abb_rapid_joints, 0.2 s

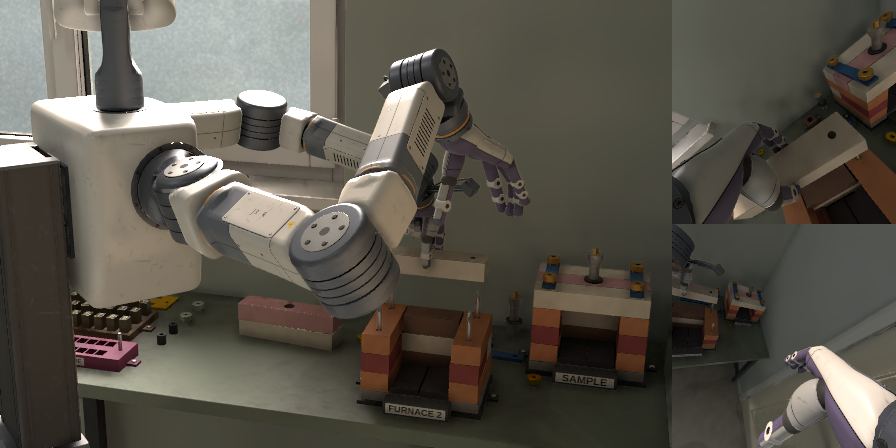R joints 109 89 -75 125 -92 88 -145, 421 -381 491, 0 0 -100, 100 0 0, 96, tips 15 -12 123, 21 106 124, 4 106 125, -13 107 122, -28 104 102. L joints 89 6 -102 67 58 -88 107, 669 38 254, 0 1 -100, -75 -66 0, 48, tips 15 -16 125, 25 -78 125, 7 -78 125, -10 -43 56, -22 -41 51. Torso joints 820. Base. Camera -459 -1431 896, 50 81 -30, 85 -53 0
T_ROB_R: MoveAbsJ [109.2,89.3,-75.1,124.7,-91.8,87.8,-144.5], vmax, fine, tool0;
T_ROB_R: g_MoveTo 96.0;
T_ROB_R: Set_thumb [15.0,-12.0,123.1];
T_ROB_R: Set_index [21.1,105.7,124.2];
T_ROB_R: Set_middle [4.0,106.3,125.3];
T_ROB_R: Set_ring [-12.5,106.7,121.6];
T_ROB_R: Set_little [-28.1,104.4,102.2];
T_ROB_L: MoveAbsJ [89.5,6.3,-102.5,67.4,58.3,-88.1,106.7], vmax, fine, tool0;
T_ROB_L: g_MoveTo 47.5;
T_ROB_L: Set_thumb [15.1,-15.5,124.5];
T_ROB_L: Set_index [24.6,-77.9,125.4];
T_ROB_L: Set_middle [7.3,-78.2,125.2];
T_ROB_L: Set_ring [-10.0,-42.7,56.1];
T_ROB_L: Set_little [-21.8,-40.9,51.4];
Set_torso [820.4];
Set_base [0.0,0.0,0.0];

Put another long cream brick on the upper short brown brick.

T_ROB_R: MoveAbsJ [109.3,89.2,-75.1,124.9,-91.8,87.9,-144.3], vmax, fine, tool0;
T_ROB_R: Set_thumb [14.9,-12.0,123.1];
T_ROB_L: MoveAbsJ [88.0,3.2,-102.7,63.7,57.8,-87.5,106.9], vmax, fine, tool0;
T_ROB_L: g_MoveTo 33.1;
T_ROB_L: Set_thumb [19.1,-57.5,110.5];
T_ROB_L: Set_index [22.2,-56.5,120.3];
T_ROB_L: Set_middle [6.1,-57.4,119.0];
T_ROB_L: Set_ring [-10.1,-42.9,56.0];
T_ROB_L: Set_little [-21.4,-40.9,51.3];
